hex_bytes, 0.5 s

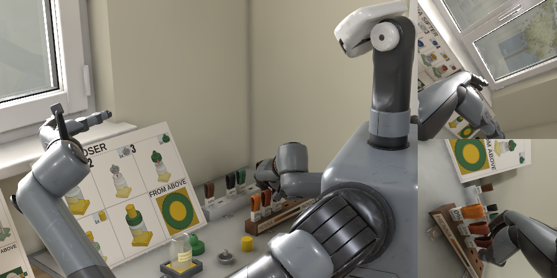R 160 746 1702, 34 78 52, -75 -11 65, 31, tips 17 23 124, 26 71 125, 6 71 125, -13 41 63. L -258 401 1282, 45 -12 89, 85 -25 -46, 96, tips 17 13 122, 29 -106 123, 6 -107 125, -18 -107 121. Camera 839, -1 33 94, 100 3 0

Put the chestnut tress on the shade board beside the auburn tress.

77681D74D800800800ABC8008008008008008008008008008027F480F800800800800800800000800800800800800800800800800800800800
